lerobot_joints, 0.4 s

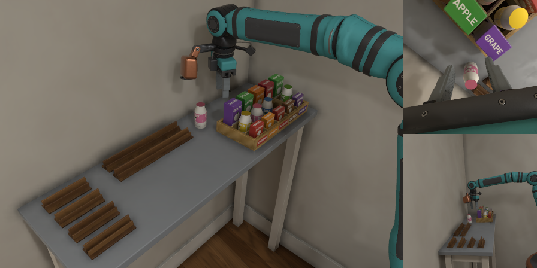R joints -12 11 87 -1 82 -65, 754 145 140, 0 -1 -100, -97 23 0, 50. Camera -96 701 685, 71 -40 -58, -49 -87 0
{"j1.pos": -12.0, "j2.pos": 10.9, "j3.pos": 86.8, "j4.pos": -0.6, "j5.pos": 82.3, "j6.pos": -64.8, "grip.pos": 45}

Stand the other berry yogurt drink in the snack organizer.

{"j1.pos": -16.4, "j2.pos": 15.1, "j3.pos": 83.6, "j4.pos": -0.4, "j5.pos": 81.1, "j6.pos": -73.5, "grip.pos": 45}
